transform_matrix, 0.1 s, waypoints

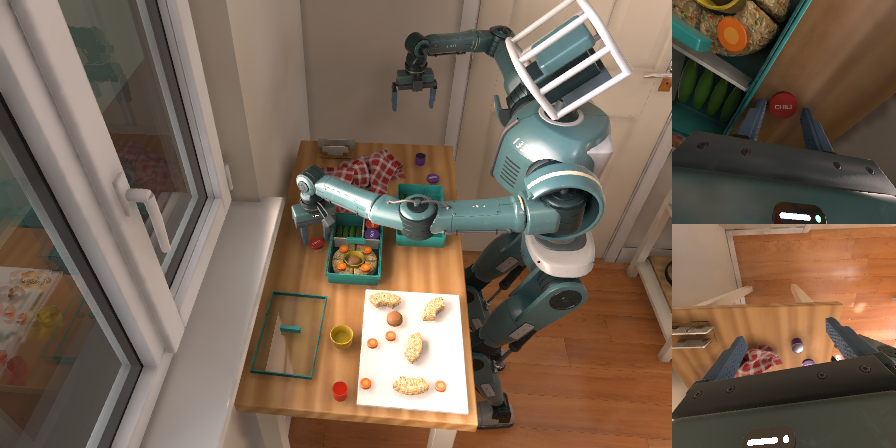R 359 -402 153, 0 -1 -100, -98 -19 1, 110. L 624 100 27, 0 1 -100, 93 38 1, 49. Base. Camera 438 1136 1099, 9 -71 -70, -100 -10 -3
right matrix: 0.192 -0.981 -0.005 0.359 -0.981 -0.192 -0.011 -0.402 0.010 0.007 -1.000 0.153; gripper: 0.110
left matrix: -0.378 0.926 0.004 0.624 0.926 0.378 0.007 0.100 0.005 0.006 -1.000 0.027; gripper: 0.049
base: 0.000 0.000 0.000

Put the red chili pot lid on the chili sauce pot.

right matrix: 0.192 -0.981 -0.005 0.359 -0.981 -0.192 -0.011 -0.401 0.010 0.007 -1.000 0.153
left matrix: -0.369 0.929 -0.005 0.624 0.929 0.369 -0.007 0.100 -0.005 -0.007 -1.000 0.017
base: -0.001 0.000 0.000
